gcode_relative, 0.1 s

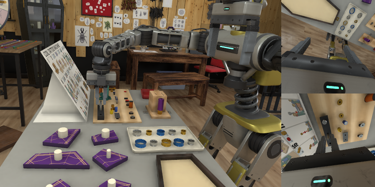R 556 -157 63, 0 0 -100, -98 18 0, 17. L 328 251 319, 0 0 -100, 0 -100 0, 110. Base. Camera 728 706 383, -35 -89 -30, -94 35 7

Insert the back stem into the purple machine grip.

T1 G91 G1 X-0.1 Y0.1 Z-0.5 A0.0 B0.0 C0.0 S0.0
